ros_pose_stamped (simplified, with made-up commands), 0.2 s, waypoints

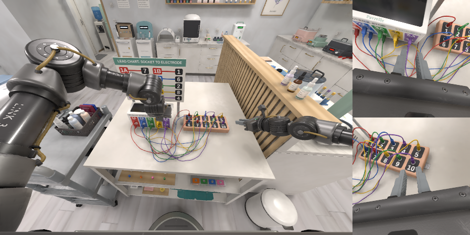R 619 -386 167, 70 35 -62, 44 -90 0, 21. L 611 76 222, 55 -4 -84, -7 -100 0, 21. Base. Head 0 45. Camera 132 0 692, 71 0 -71, 0 -100 0
right_pose: {position: {x: 0.6195, y: -0.3856, z: 0.1666}, orientation: {x: -0.875, y: -0.205, z: -0.426, w: 0.100}}
right_gripper: {position: 0.0210}
left_pose: {position: {x: 0.6108, y: 0.0763, z: 0.2223}, orientation: {x: 0.958, y: -0.034, z: 0.286, w: 0.009}}
left_gripper: {position: 0.0209}
base: {forward: 0.0000, left: 0.0000, turn_left: 0.000}
head: {pan: 0.000, tilt: 0.787}

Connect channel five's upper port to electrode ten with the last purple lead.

finished: true
